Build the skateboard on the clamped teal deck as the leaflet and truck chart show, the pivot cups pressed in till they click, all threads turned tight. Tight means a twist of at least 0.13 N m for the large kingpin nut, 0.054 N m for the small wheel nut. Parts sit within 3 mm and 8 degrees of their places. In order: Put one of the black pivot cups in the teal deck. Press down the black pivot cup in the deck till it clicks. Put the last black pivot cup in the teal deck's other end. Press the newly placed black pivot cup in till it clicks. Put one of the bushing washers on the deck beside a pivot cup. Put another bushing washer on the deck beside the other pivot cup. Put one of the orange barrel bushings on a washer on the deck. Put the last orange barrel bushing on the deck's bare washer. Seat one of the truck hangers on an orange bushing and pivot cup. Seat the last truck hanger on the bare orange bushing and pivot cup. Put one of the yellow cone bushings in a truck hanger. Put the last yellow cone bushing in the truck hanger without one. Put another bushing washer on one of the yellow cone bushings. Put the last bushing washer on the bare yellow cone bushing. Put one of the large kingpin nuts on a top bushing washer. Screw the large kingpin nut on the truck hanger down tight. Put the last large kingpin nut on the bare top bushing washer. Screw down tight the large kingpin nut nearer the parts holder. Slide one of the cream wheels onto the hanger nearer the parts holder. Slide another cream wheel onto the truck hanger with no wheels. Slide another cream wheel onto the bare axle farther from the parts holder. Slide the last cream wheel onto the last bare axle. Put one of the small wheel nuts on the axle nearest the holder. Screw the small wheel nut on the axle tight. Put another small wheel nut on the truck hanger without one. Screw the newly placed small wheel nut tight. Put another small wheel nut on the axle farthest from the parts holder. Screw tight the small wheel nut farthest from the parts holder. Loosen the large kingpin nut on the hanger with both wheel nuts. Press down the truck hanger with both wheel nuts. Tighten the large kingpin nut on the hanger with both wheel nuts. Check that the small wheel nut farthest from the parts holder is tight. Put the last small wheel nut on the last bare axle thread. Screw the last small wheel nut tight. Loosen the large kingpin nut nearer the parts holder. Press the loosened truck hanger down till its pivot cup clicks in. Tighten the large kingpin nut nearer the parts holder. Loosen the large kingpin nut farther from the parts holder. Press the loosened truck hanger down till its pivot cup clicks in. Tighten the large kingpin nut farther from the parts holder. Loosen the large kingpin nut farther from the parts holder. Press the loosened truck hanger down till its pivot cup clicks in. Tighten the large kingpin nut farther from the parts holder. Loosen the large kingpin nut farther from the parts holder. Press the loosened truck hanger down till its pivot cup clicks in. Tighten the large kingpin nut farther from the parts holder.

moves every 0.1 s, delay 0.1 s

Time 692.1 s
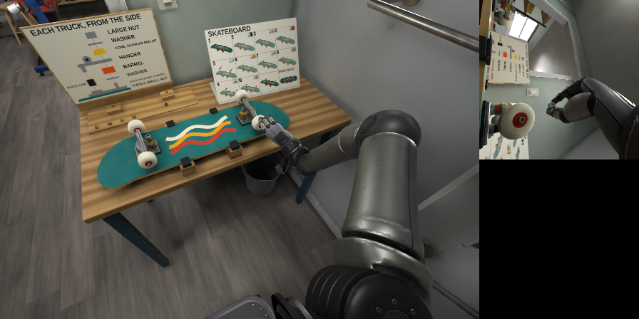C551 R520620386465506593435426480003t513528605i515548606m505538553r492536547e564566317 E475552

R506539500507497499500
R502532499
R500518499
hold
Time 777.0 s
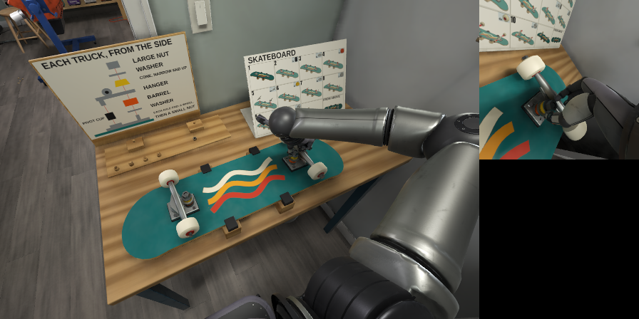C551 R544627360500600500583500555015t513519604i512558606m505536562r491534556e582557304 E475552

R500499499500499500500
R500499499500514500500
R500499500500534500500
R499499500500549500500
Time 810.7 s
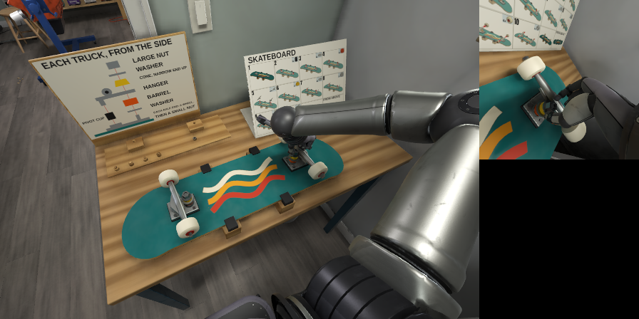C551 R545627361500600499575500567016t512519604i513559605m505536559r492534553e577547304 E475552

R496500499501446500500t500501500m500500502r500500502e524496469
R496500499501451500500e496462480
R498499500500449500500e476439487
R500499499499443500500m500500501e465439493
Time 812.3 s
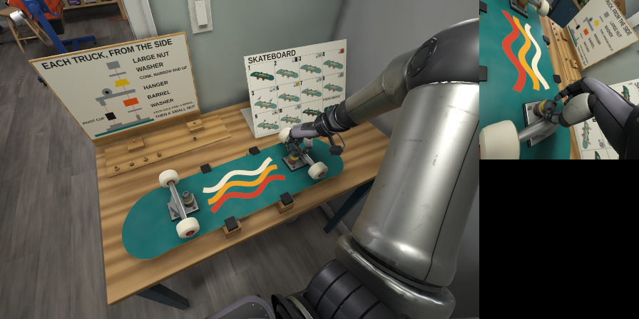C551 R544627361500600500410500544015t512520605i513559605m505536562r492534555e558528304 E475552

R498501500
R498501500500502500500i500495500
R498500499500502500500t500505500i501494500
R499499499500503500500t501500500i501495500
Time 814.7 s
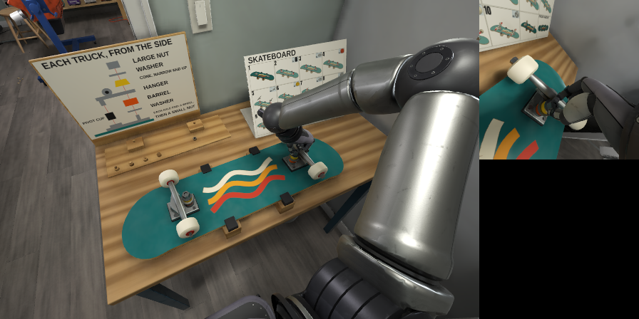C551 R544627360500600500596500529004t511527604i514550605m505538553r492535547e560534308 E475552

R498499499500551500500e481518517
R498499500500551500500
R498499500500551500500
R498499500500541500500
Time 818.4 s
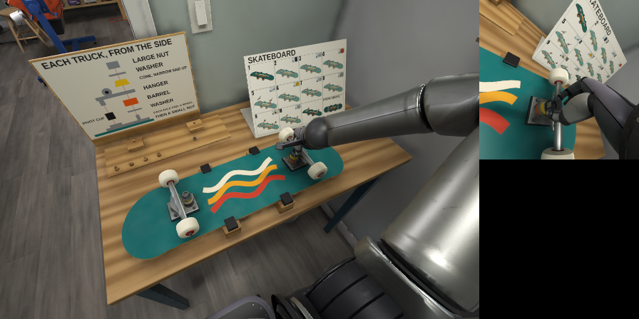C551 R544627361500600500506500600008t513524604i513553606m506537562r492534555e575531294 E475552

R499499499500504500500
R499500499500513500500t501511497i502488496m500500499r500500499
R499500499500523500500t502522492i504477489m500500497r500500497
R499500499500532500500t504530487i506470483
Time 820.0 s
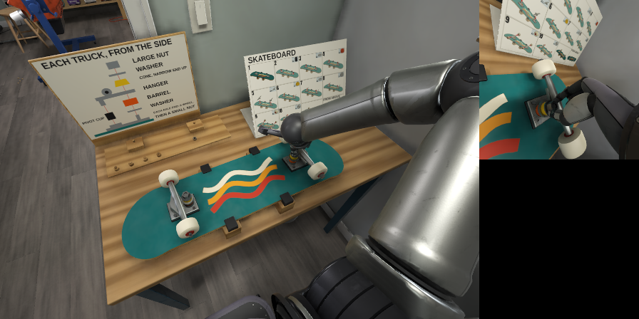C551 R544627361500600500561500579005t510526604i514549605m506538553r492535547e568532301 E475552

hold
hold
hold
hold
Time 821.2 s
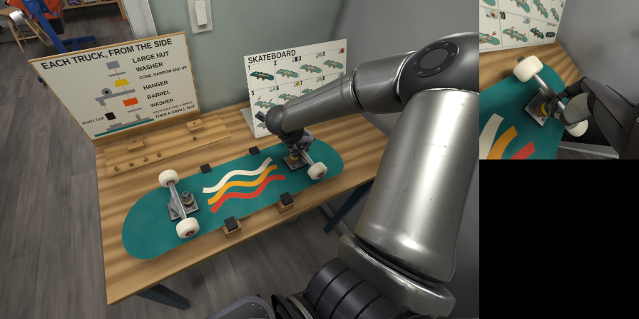C551 R544627361500600500589500546005t510527604i514549606m506538553r492536547e559532306 E475552

hold
R499499498500507500500t512530486
R499499498500514500500
R499499499500520500500e493506508
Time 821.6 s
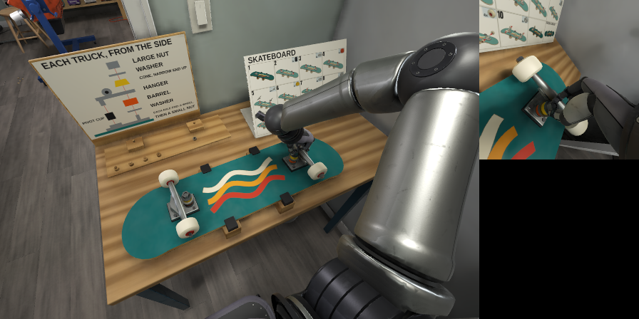C551 R544627361500600500590500543005t510527604i514549606m506538553r492536547e559533307 E475552

R498499499500521500500
R499499499500515500500t513530485
hold
hold
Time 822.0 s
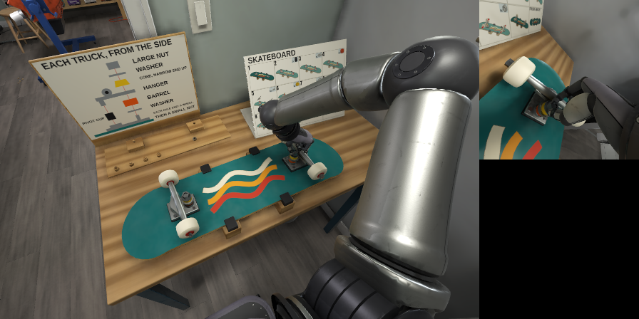C551 R544627361501600500597499524005t510527604i514549606m506538553r492536547e556534309 E475552

hold
R499499498500507501500
R499499498500514501500
R498499499500519500500
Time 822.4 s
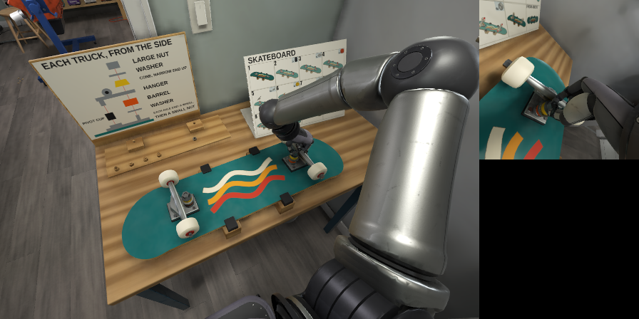C551 R544627361500600500598500520005t510527604i514549606m506538553r492536547e556535309 E475552

R498499499500519500500t515530485
R498499499500514500500
hold
hold
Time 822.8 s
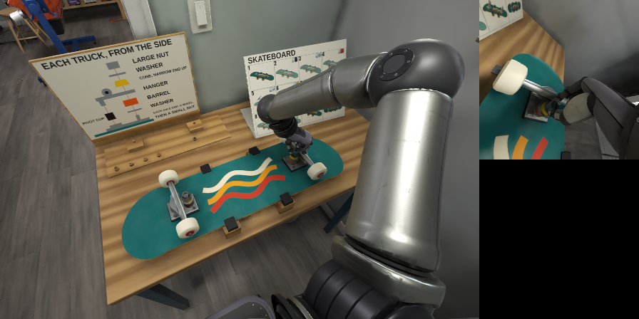C551 R544627361500600500600500502005t510527604i514549606m506538553r492536547e553536311 E475552

hold
hold
R498499499500505500500
R498499499500510500500t516531485i505473486e500506503
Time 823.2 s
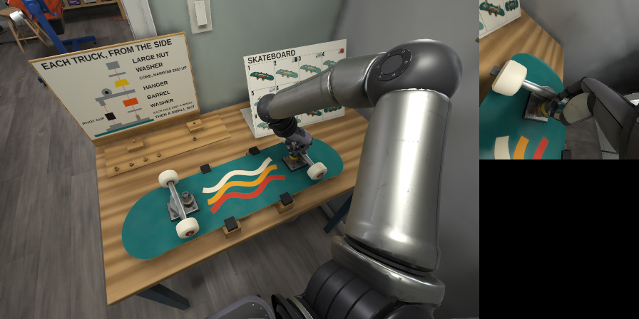C551 R544627361500600500600500500005t510527604i514549606m506538553r492536547e553536311 E475552

R498499499500514500500
R498499499500514500500
R498499499500511500500
hold
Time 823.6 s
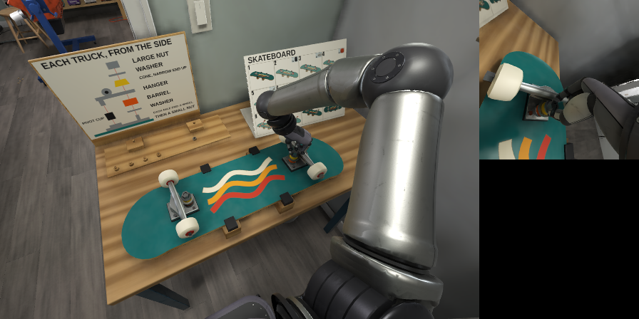C551 R544627361500600500599500487005t510527604i514550606m506538553r492536547e552538313 E475552

hold
hold
R498499499500504501500
R498499499500508501500
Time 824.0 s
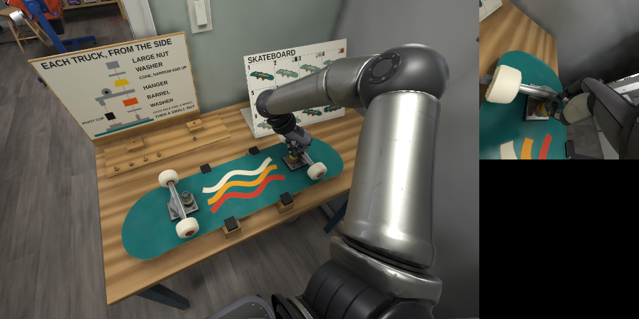C551 R544627361501600500599499483005t510527604i514550606m506538553r492536547e551538313 E475552

R498499499500510500500
R498499499500511500500
hold
hold
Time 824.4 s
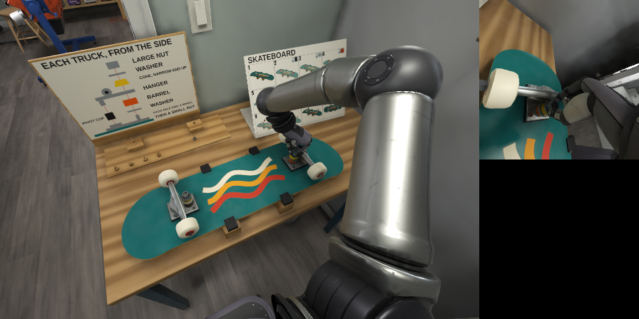C551 R544627361500600500597500474005t509527604i514550606m506538553r492536547e551539314 E475552

hold
hold
hold
R498499499500505500500
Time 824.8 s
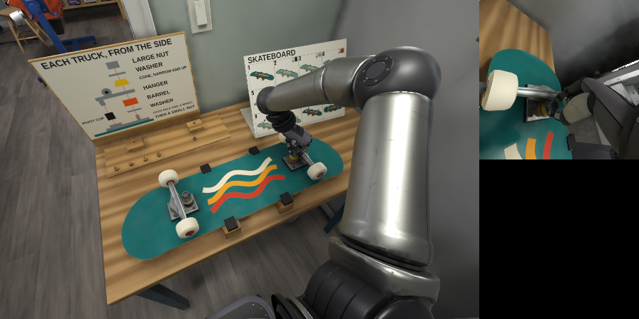C551 R544627360500600500596500472005t509527604i514550606m506538553r492536547e550539314 E475552

R498499499500508500500
R498499499500511500500
R498499499500511500500
hold
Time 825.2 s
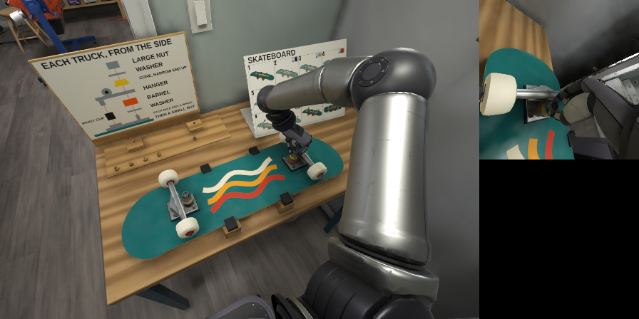C551 R544627360500600500594499465005t509527604i514550606m506538553r492536547e550540314 E475552

hold
hold
hold
hold
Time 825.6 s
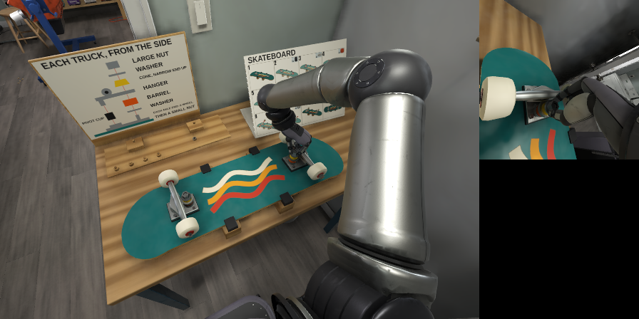C551 R544627361501600500592499461005t509527604i514550606m506538553r492536547e549541315 E475552

R498499499500503501500
R498499499500505501500
R498499499500507500500
R498499498500507500500
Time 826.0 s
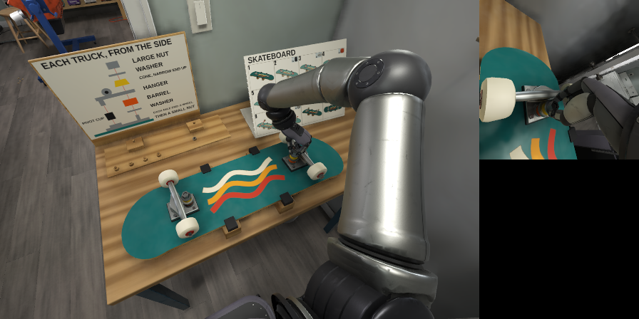C551 R544627361500600500591500458005t508527604i514550606m506538553r492536547e549541315 E475552

hold
hold
hold
R498499499500503500500
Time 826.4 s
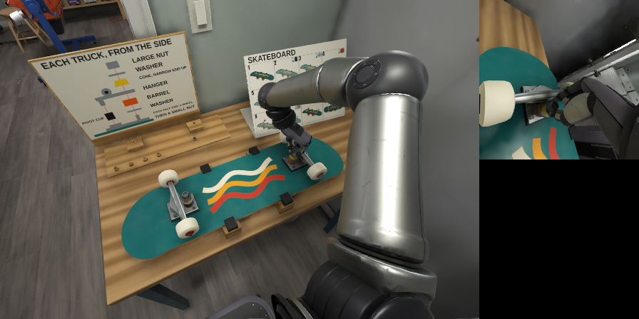C551 R544627360500600500589499454004t508527604i514549606m506538553r492536547e549541315 E475552

R498499499500505500500e503504501
R498499499500507501500
R498499498501507501500
hold
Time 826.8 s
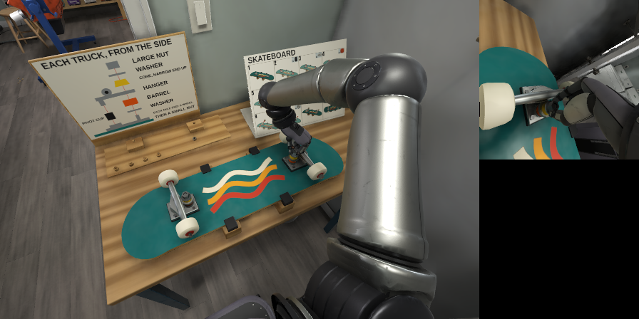C551 R544627361500600499587500450004t507527604i514549606m506538553r492536547e549542316 E475552

R497499498500503500500
hold
hold
hold
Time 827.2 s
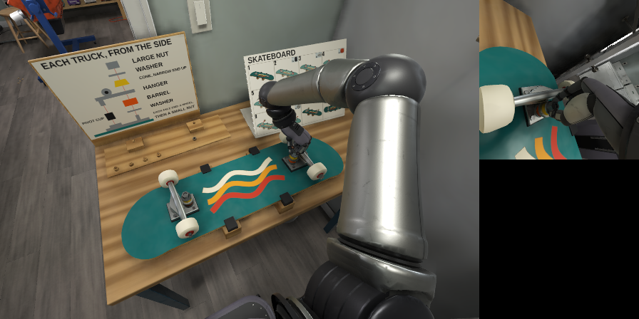C551 R544627360501600500586499448004t507527603i515549606m506538553r492536547e549543316 E475552

R498499498500497501500t511516495i501485494
R498499498500492501500t500499500i500499500
R498499498500488501500t500498500i500501500
R497499498500486500500t501497500i500503500
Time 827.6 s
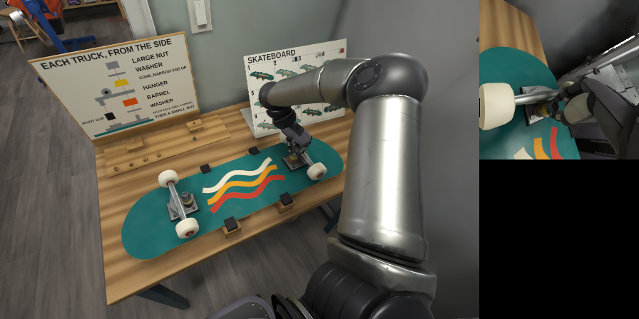C551 R544627361500600500588500453006t505526604i514550606m506538553r492536547e549542315 E475552

R497498498500486500500t502497500i500503500
R498497499500487500500t502493500i499507499m500499502r500499502
R499498499500491500500t504494501i499508499m500499505r500499504
R500498499t504496501i498507499m500498506r500499504
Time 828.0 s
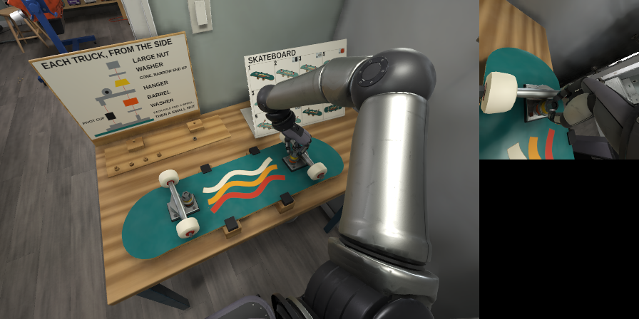C551 R544627360500600499594500467013t507521604i514556606m506537554r492536548e550540314 E475552

Rt504499501i499503500m500499506r500499505
Ri499499500m500500505r500499504
Rr500499504
Rt501500500
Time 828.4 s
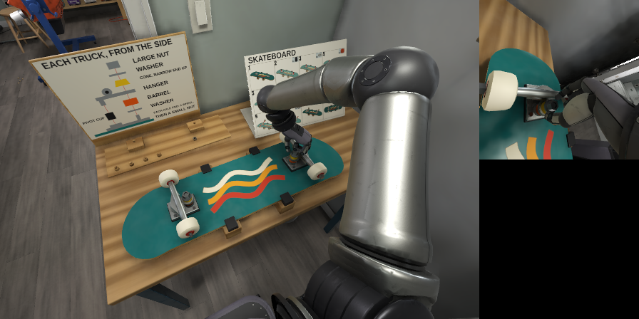C551 R544627361500600499595500469017t512519605i513561605m506536561r492534554e550539314 E475552

R499492499
R500478499e507492493
R500462499e509485488
R500450499e510480485
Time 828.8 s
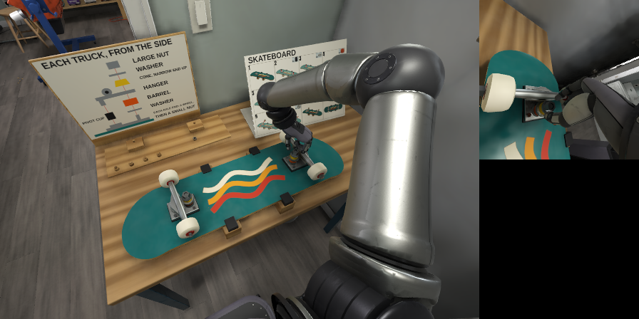C551 R544623360500600499595500469017t512519605i512560605m506536562r492534555e551538313 E475552

R499454498e507481486
R499470498
R499487499
hold
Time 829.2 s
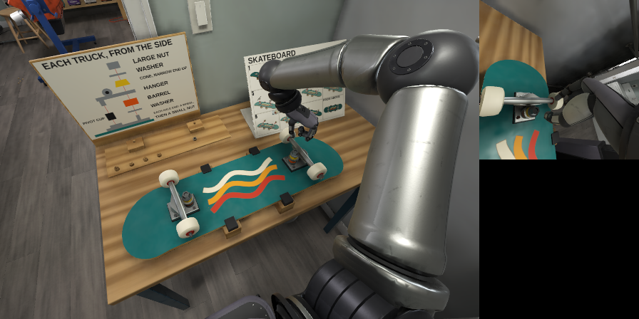C551 R544610361500600500595500469017t512519605i512560605m506536562r492534555e554533309 E475552

hold
hold
B499500500
B493500500
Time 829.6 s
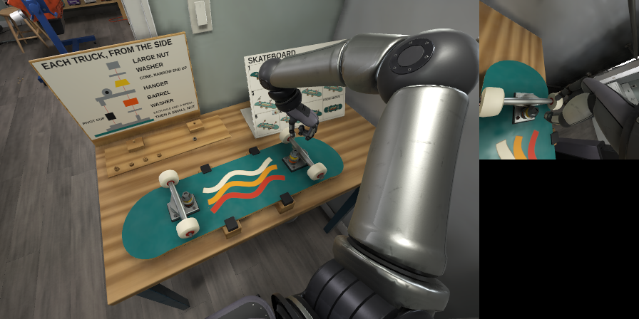C551 R544610361500600499595500469017t512519605i512560605m506536562r492534555e554532309 E475552

B482500500
R500498497501500500500 B469499500
B457499500
B447499501
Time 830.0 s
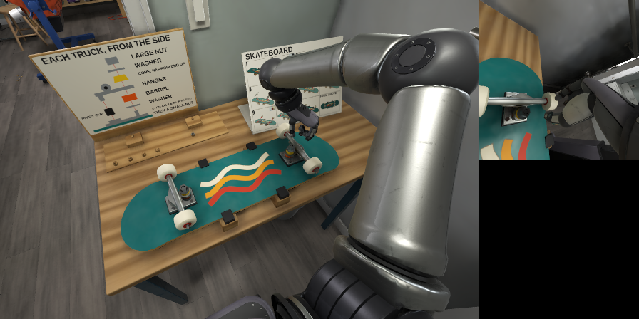C552 R544610360500600499595500469017t512519605i512560605m506536562r492534555e554532309 E475552

B439499501
B435499501
B434499500
B436499500
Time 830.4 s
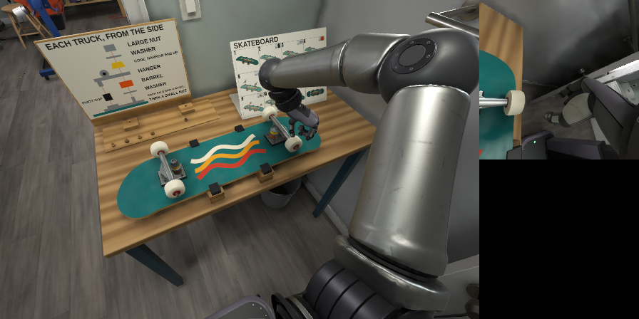C551 R544610360500600500595500469017t512519605i512560605m506536562r492534555e552532312 E475552

B440499500
B448499501
R499500500 B457499501
B469499500
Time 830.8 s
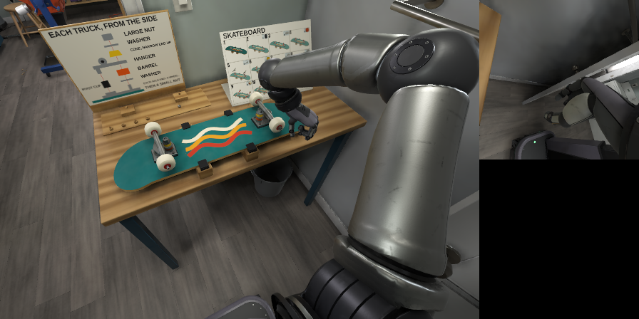C551 R544610361500600500595500469017t512519605i512560605m506536562r492534555e552532312 E475552

B481500500
hold
hold
hold
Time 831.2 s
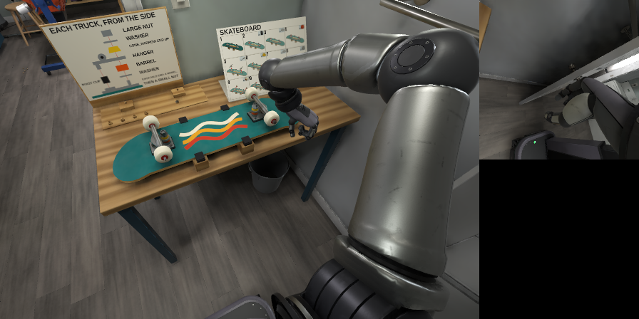C551 R544610361500600500595500469017t512519605i512560605m506536562r492534555e553532309 E475552

hold
hold
hold
hold
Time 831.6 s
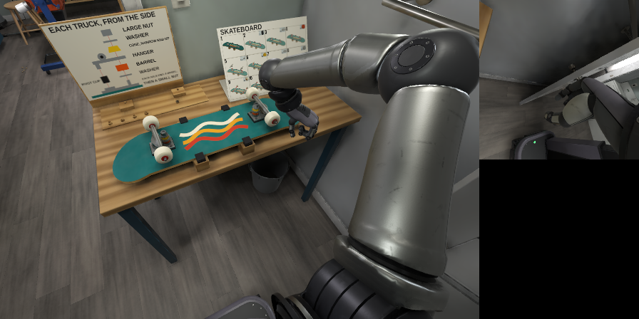C551 R544610361500600500595500469017t512519605i512560605m506536562r492534555e554532309 E475552

hold
hold
R497502499500499503500
R493508500499497509500e502500499
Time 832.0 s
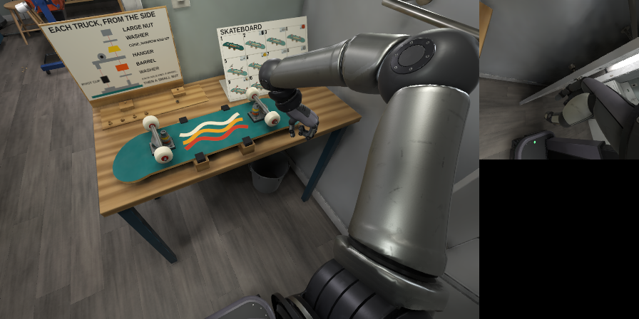C551 R544610360500600500595500469017t512519605i512560605m506536562r492534555e554532309 E475552

R488515501498495517500e502499498
R482520504499492525500e503497497
R476521508502490532500e505497496
R472519514507489537500e507497495
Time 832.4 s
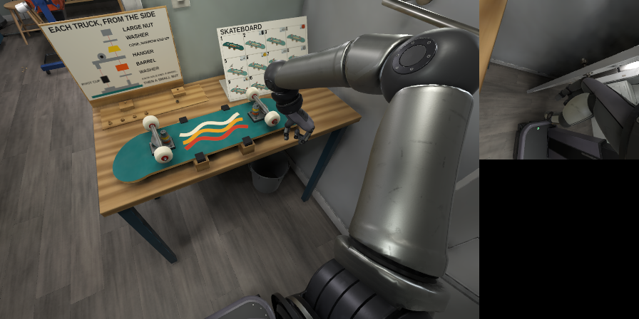C551 R539615361480598497595519475017t512519605i512560605m506536562r492534555e554532308 E475552

R472514522513489539500e508497494
R476506531520491538500e509497494
R484497540527493533500e510497494
R495489546532496527500e510496493
